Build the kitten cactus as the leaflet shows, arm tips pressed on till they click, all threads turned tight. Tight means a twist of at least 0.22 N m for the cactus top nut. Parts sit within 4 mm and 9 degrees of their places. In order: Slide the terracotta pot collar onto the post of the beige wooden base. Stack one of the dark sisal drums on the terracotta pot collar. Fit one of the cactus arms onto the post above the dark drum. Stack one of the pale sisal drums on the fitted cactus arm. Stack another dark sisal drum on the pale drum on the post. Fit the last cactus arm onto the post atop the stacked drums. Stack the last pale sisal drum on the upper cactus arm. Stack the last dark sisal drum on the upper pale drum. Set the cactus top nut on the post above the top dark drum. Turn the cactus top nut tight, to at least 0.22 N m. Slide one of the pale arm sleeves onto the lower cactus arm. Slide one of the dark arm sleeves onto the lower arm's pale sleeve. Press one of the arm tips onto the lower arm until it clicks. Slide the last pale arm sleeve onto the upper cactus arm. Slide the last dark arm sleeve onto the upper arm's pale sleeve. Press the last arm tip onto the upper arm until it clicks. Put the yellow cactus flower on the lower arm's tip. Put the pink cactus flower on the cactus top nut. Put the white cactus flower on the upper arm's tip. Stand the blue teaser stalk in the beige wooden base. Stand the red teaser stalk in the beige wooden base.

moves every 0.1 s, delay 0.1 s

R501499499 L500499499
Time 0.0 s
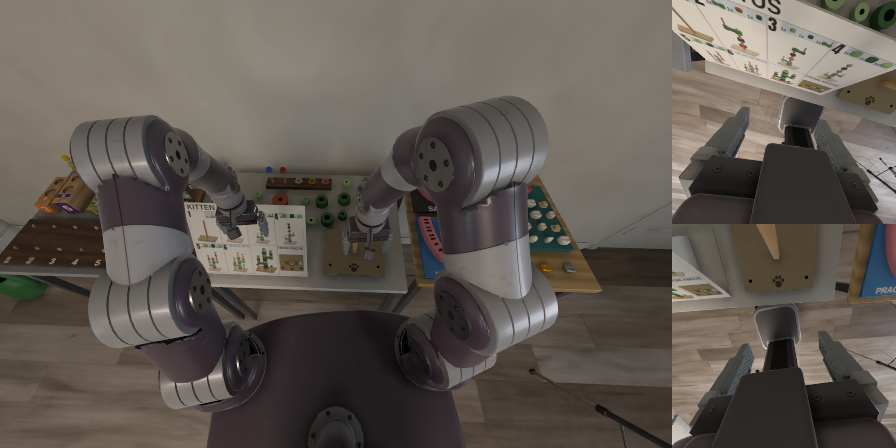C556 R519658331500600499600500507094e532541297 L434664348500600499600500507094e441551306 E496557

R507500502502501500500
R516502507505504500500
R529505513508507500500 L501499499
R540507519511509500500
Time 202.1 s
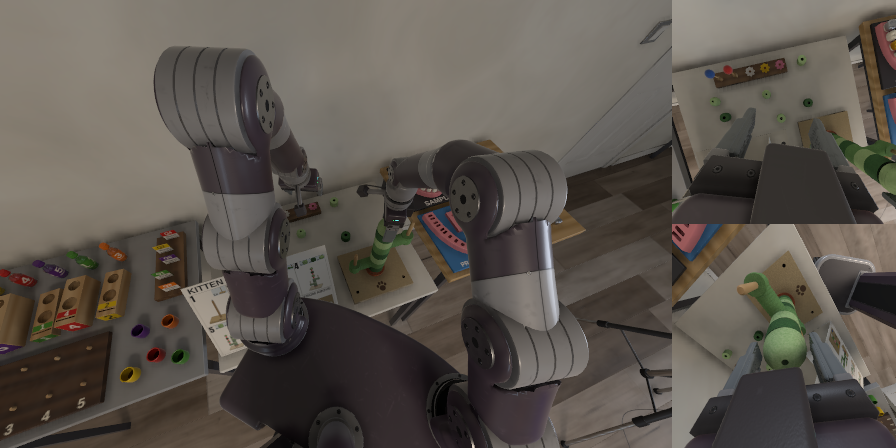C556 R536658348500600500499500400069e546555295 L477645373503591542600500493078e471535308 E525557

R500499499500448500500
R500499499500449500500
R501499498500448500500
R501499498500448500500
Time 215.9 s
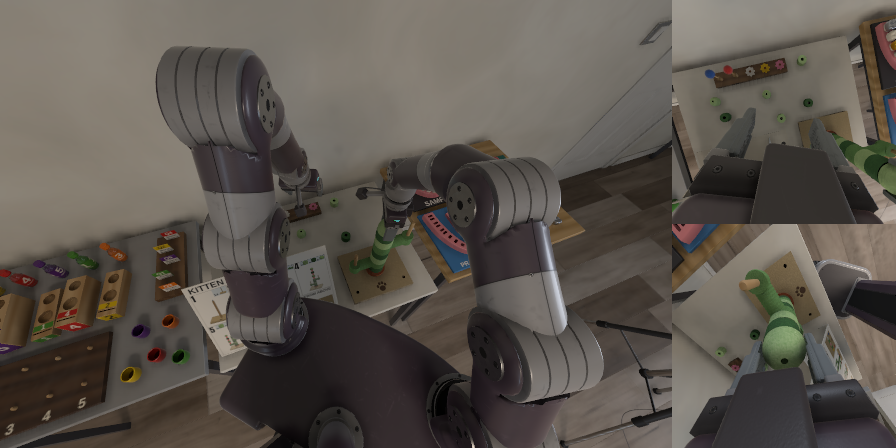C556 R536659347500600499486499401057e546557295 L477645373503591542600500493078e472536309 E525557

R502500499501551500500
R502500499501552500500
R502500499501548500500
R501500499501530500500
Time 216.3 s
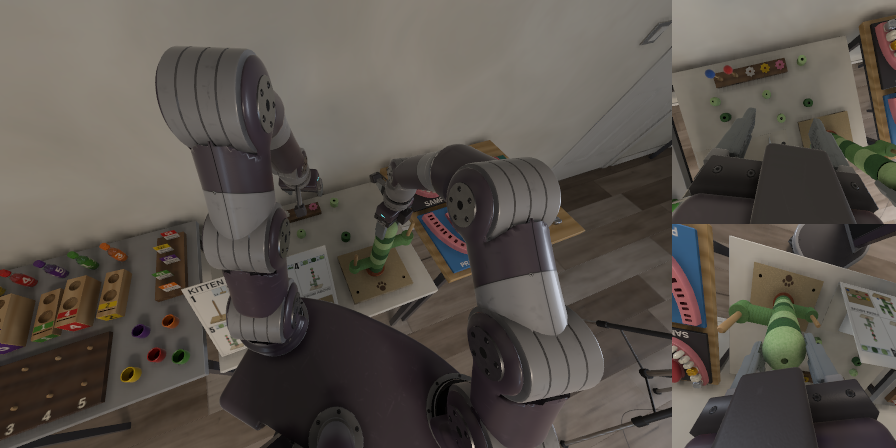C556 R536659348500600499420500440057e546557295 L477645373503591542600500493078e472536309 E525557

hold
hold
hold
R501499498500500500512
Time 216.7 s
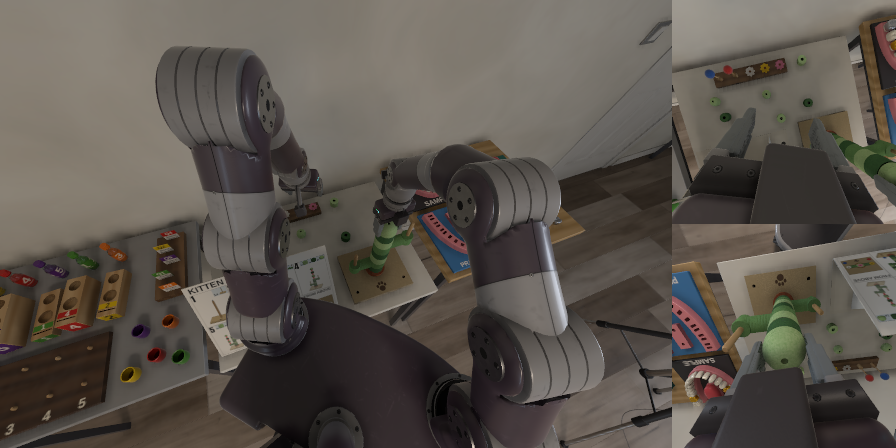C556 R536659348500600500407500463057e546557295 L477645374503591542600500493078e472536309 E525557

hold
hold
R501499499
R501499499501488500500
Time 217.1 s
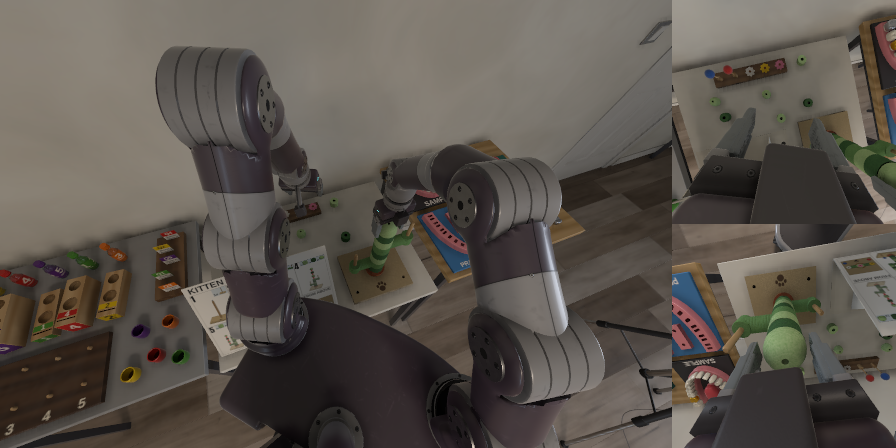C556 R536659348500600499407500463069e546557295 L477645373503591542600500493078e471536309 E525557

R500499499501467499500
R500499499500453499500
R500499499500449500500
R501499499500449500500
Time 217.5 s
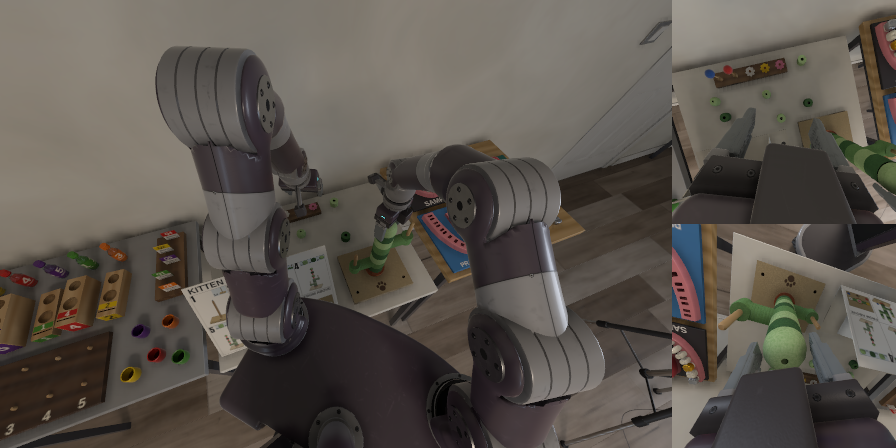C556 R536659348501600500437500422069e545557295 L477645373503591542600500493078e471536309 E525557

R501499498500448500500e500498501
R501499498500449500500
R500500499500448500500
R500500499500449500500
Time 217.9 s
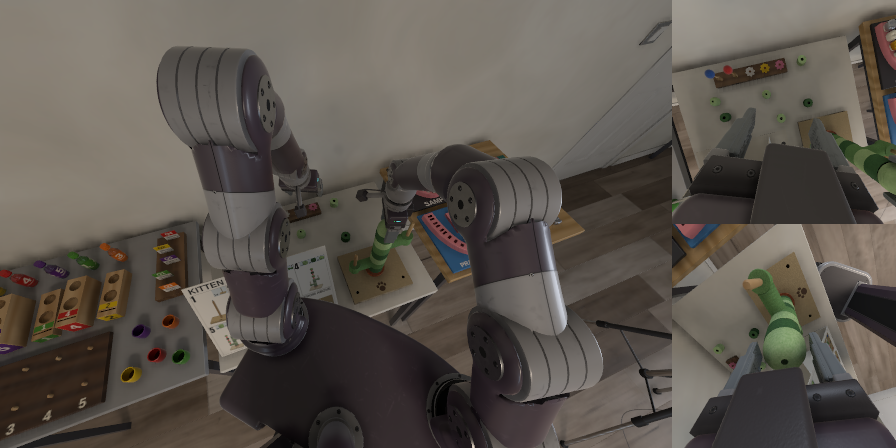C556 R536659348500600500510500401069e546557295 L477646373503591542600500493078e471536309 E525557

R500499498501448499500
R501499498501448499500
R501499499500448500500
R501499499500448500500
